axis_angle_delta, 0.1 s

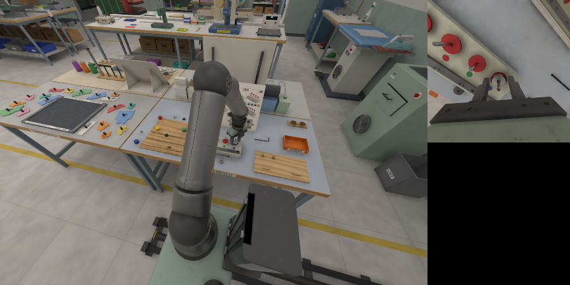R -32 -516 60, 0 0 -100, -70 -71 0, 42. Base. Camera -48 75 735, 16 -62 -77, -97 -25 0

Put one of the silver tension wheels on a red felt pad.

position: 0.0 0.0 0.0; rotation: -0.89 0.33 0.32 0.1; gripper: 4.4
